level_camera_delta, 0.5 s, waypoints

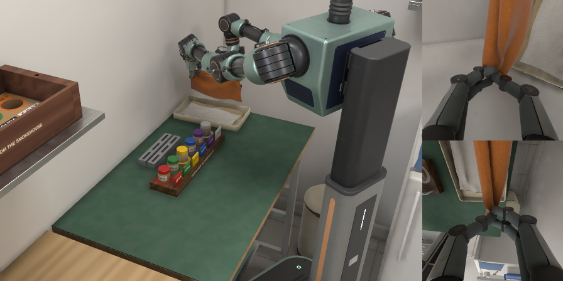R 130 927 1950, 18 97 -16, 34 9 94, 0, tips 0 -4 142, 12 7 145, -12 4 144. L -49 927 2009, 9 76 64, -26 64 -72, 0, tips 0 7 142, 12 -4 145, -12 -6 144. Base. Camera 1106, 1 54 84, 100 -2 0

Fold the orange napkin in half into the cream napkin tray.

R499543500500500500500t500515491i500485493m500489494 L500543500t500485492i500514493m500512494 B500500500
